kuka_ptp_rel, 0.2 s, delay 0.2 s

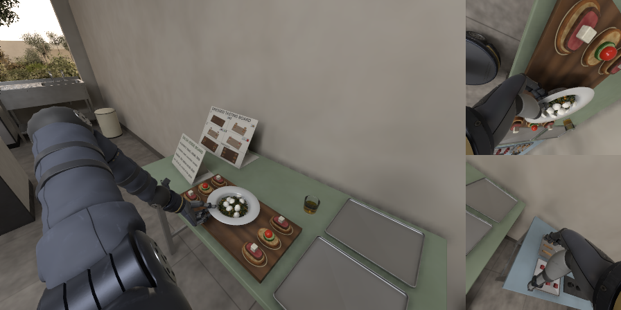R joints 100 65 -77 121 -106 86 -125, 500 -260 313, 0 0 -100, 100 0 0, 96, tips 15 -12 123, 21 106 124, 4 106 125, -13 107 122, -28 104 102. L joints 11 110 -73 108 -124 -22 25, 372 523 73, 94 -31 -14, 13 -4 99, 0, tips 13 -41 123, 24 -54 125, 6 -55 125, -11 -43 56, -22 -42 51. Torso joints 735. Base. Camera 107 70 620, 54 67 -51, 78 -63 0

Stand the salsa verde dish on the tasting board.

L: PTP_REL {A1 -11.68, A2 4.24, A3 9.84, A4 0.90, A5 -3.48, A6 2.93, A7 8.58}
